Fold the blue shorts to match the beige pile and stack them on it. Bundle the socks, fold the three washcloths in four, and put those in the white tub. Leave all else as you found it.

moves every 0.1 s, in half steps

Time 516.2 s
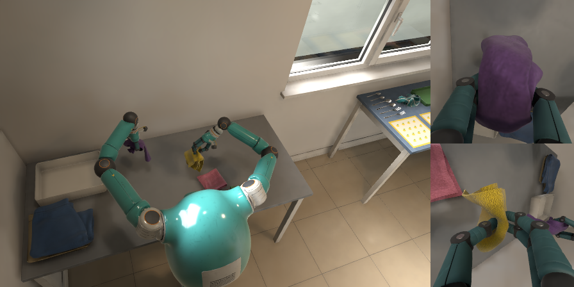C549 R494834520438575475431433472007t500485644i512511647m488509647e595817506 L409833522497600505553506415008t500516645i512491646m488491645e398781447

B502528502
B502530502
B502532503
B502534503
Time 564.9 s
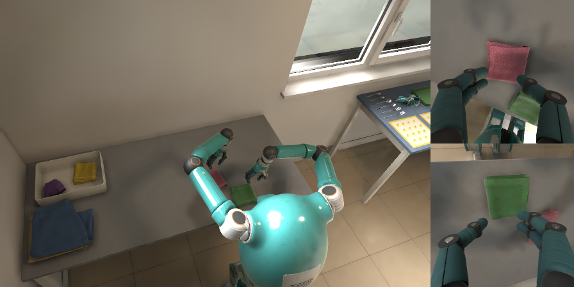C549 R579857492479598494407478470050t500466646i512533647m488533647e664813509 L525854514482598488582522554050t500534645i512467646m488467647e495788459

R503536490 L514540502
R503544490500502500500 L516548502500502500500
R505548491 L518552503500502500500
R503548488499502502500 L520554503500504500500
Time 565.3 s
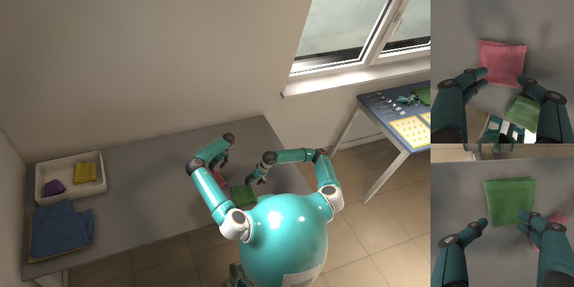C549 R579866490479598494407478471050t500466646i512533647m488533647e665818507 L529864514481597488582522552050t500534645i512467646m488467647e497793461

R503548488 L518552503
R503546490 L516548500
R502540492 L516544500500502500500
R502532492 L512536501
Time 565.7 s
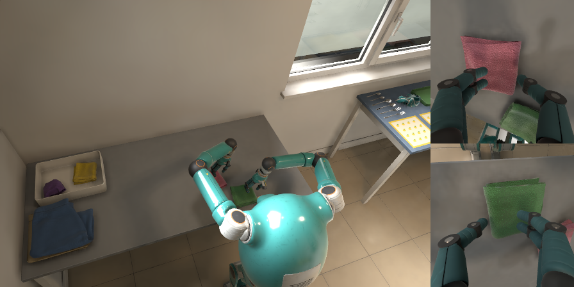C549 R580875488478597494407478472050t500466646i512533647m488533647e666824505 L532875515481597488583523551050t500534645i512467646m488467647e501799463

R502524494 L510526503
R501512498500502500500 L504514501
R502504499
hold
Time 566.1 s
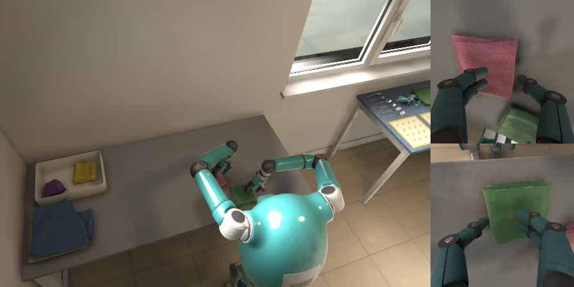C549 R580878487478597494407477472050t500466646i512533647m488533647e667826505 L534878515481597488583522551050t500534645i512467646m488467647e502801464

R500500500
hold
R500504500 L500504500
R500508500 L500508500
R500512500 L500512500
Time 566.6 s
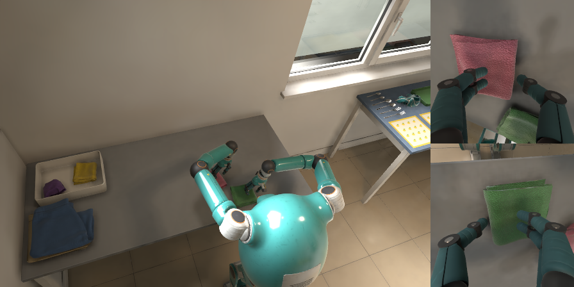C549 R580879487478597494407478473050t500466646i512533647m488533647e667826504 L533879515481597488583522551050t500534645i512467646m488467647e502802464

R499514502 L500514500
R499518502 L500518500
R502520501 L500520500
R502518501 L500518500
